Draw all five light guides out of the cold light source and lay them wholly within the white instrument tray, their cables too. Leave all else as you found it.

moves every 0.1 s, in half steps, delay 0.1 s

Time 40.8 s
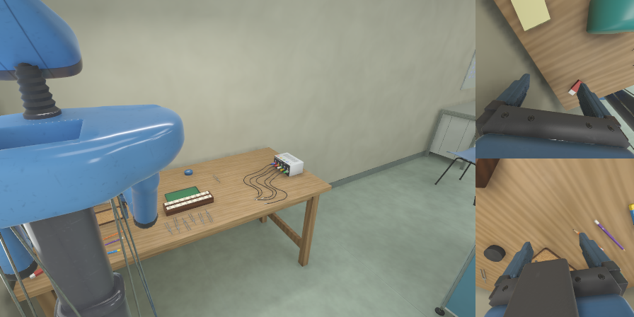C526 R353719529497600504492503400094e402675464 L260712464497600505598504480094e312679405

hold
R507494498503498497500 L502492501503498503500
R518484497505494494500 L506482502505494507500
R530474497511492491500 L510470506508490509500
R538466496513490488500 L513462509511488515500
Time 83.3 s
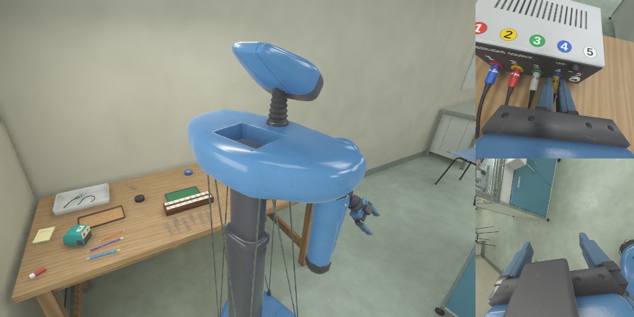C526 R657699480569572491444544430094e581706434 L584731670562571534548500412012e524678574

L472500486
L462500480
L456498475
L457496476
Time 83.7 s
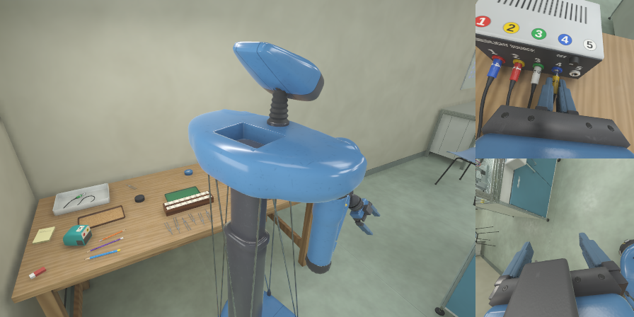C526 R658699480569572491444544430094e581706434 L578731667562571534548500412012e520684569

L466492481
L479478487
L489458491
L495438490
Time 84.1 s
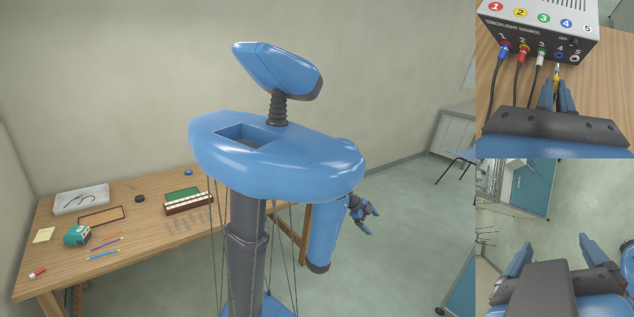C526 R657699480569572491444544430094e581706434 L572727663562571534548500412012e517687565

L494422489501500498500
L484412488503498497500
L471410488501498496500
L460412488501496496500
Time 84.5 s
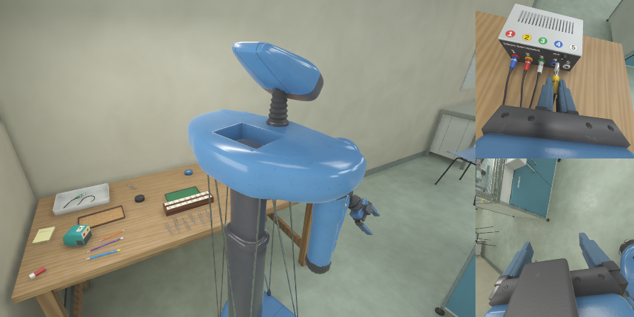C526 R657699480569572491444544430094e581706434 L569709661562570535549500413012e516688564

L451414492502494494500
L446418492502496494500
L441420494502496494500
L440422495504494493500
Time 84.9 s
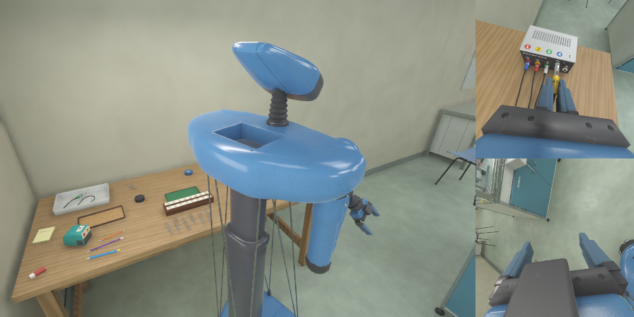C526 R657699480569572491444544430094e581706434 L558691659564567539552500415012e511688565

L439422497504494493500
L438422501504494495500
L438422504504494495500
L438422507504494493500
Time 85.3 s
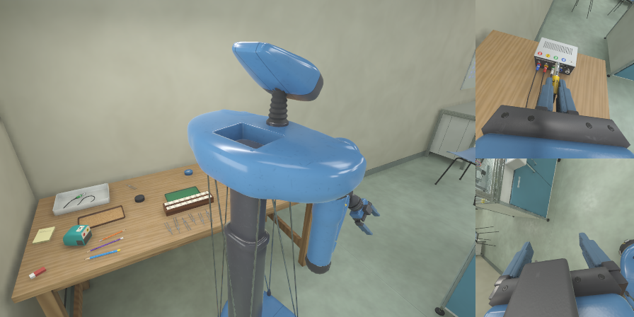C526 R657699480569572491444544430094e581706434 L546676658564563544556500417012e507686568

L438420510504494493500
L440422511504496495500
L440420511504496495500
L441420512504494495500
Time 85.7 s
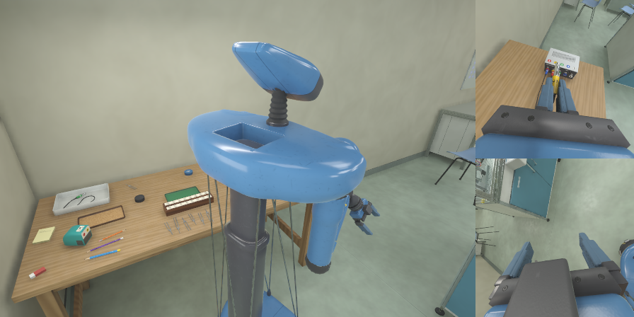C526 R657699480569572491444544430094e581706434 L532659660565559548559500420012e499680574

L443420511504494495500
L444418512505494494500
L446418513505494494500
L446416513505492494500
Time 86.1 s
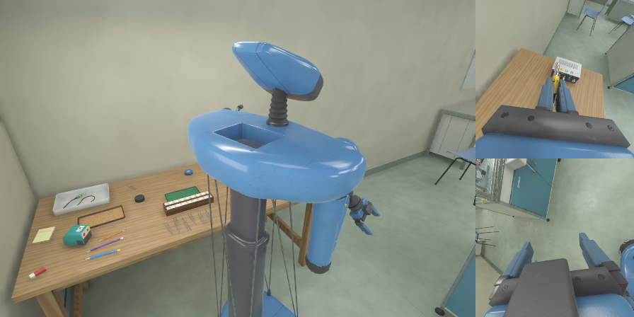C526 R657699480569572491444544430094e581706434 L518639662565554554563500423012e489668583

L447416515505492494500
L447418518505494494500
L443420522505494494500
L442424529505494494500
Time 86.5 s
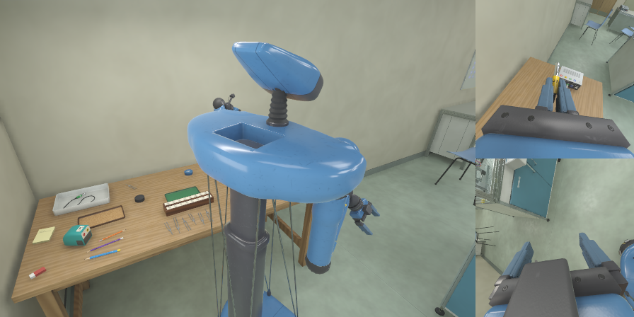C526 R657699480569572491444544430094e581706434 L506620666565549559567500426012e480656589

L440428538505492494500
L439436545505494497500
L439446548505494497500
L445460545
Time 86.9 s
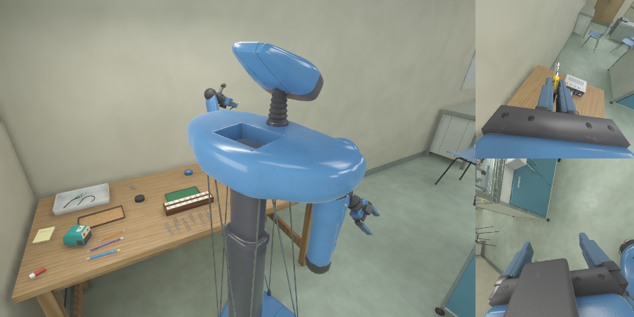C526 R657699480569572491444544430094e581706434 L494607673564545562570500428012e474644592

L453470541503496497500
L464478535
L473486527
L487494515
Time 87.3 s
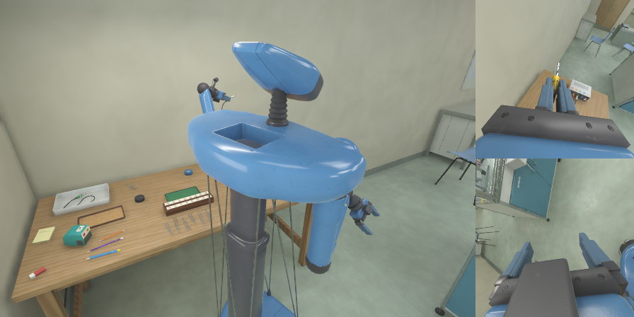C526 R657699480569572491444544430094e581706434 L483600683564542565571500430012e469630593

L496498505
hold
hold
hold
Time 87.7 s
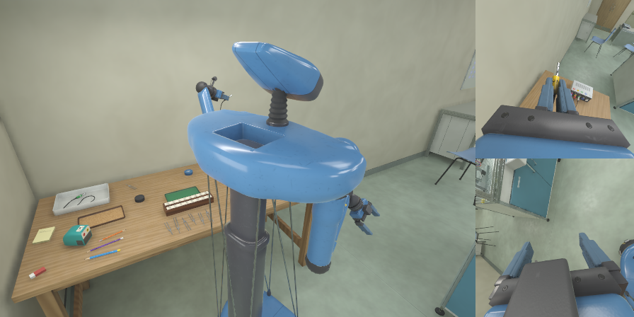C526 R657699480569572491444544430094e581706434 L482599684563542565572500430012e468629593

hold
hold
hold
hold
